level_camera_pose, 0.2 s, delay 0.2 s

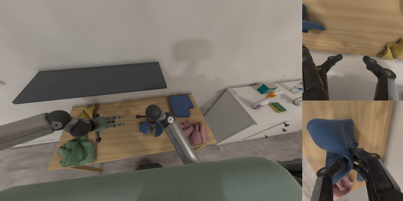R 6 629 326, -2 94 34, -10 -34 94, 6, tips 0 -17 144, 23 0 144, 0 6 148, -23 -1 145. L -283 600 290, 5 85 52, -99 9 -6, 50, tips 0 35 145, 23 -102 130, 0 -33 147, -23 -102 129. Base. Head -6 52. Camera 803, 0 79 61, 100 0 0
R502657331498594534490466594006t500500500i500500500m500500500r500500500 L429650323505585552401509494050t500500500i500500500m500500500r500500500 B500500500 E500500

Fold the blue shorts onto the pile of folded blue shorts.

R504648329500590543498457590000t500524488i500491496m500483492r500490494 L429650323505585552401509494051i500499500 E500499
